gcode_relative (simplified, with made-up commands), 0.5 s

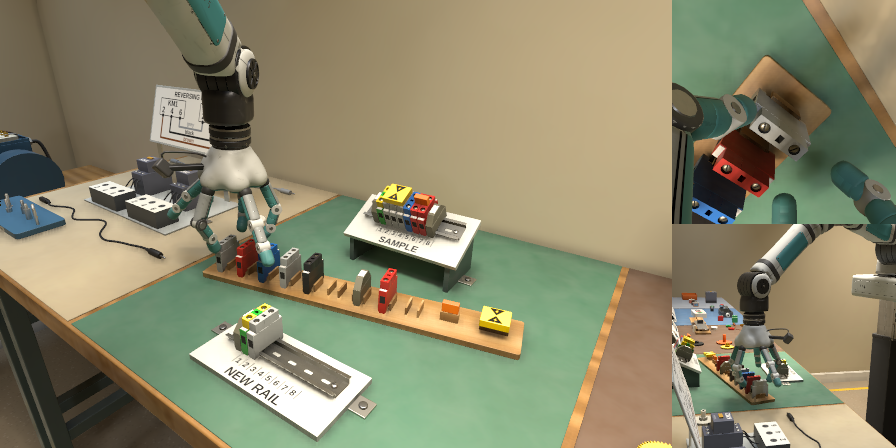R 740 65 911, 1 6 -100, 91 -41 -2, 66, tips 0 -41 147, 113 -37 129, 24 34 147, -24 33 146, -111 -36 131. Camera 144 -244 1220, 89 21 -41, 23 -97 -1

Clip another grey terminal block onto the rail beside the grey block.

G91 G1 X-0.3 Y0.8 Z-0.7 A0.0 B0.0 C0.0 S50.6
M100 (thumb) 0.0 9.0 -0.1
M100 (middle) -5.7 -7.8 0.3
M100 (ring) 5.1 -7.3 0.1
